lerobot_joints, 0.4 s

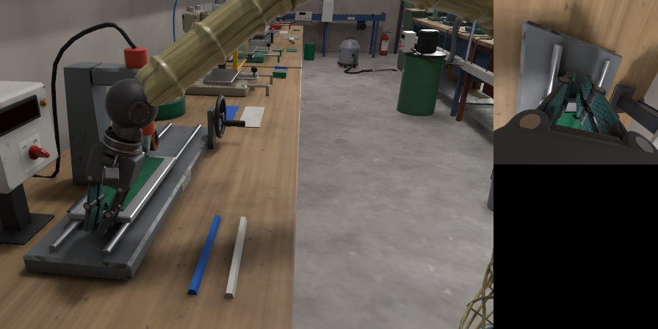R joints 110 24 6 53 -23 -37 -51, 1014 -560 921, 32 -14 -94, 64 -70 32, 14. Torso joints 696. Camera 1197 120 1327, -56 -72 -41, -79 61 1
{"j1.pos": 109.9, "j2.pos": 24.0, "j3.pos": 5.8, "j4.pos": 52.8, "j5.pos": -23.2, "j6.pos": -37.2, "j7.pos": -50.9, "grip.pos": 13, "t1.pos": 696.2}

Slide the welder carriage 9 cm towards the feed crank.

{"j1.pos": 111.7, "j2.pos": 25.7, "j3.pos": 4.7, "j4.pos": 55.7, "j5.pos": -23.9, "j6.pos": -36.1, "j7.pos": -51.6, "grip.pos": 13, "t1.pos": 696.3}
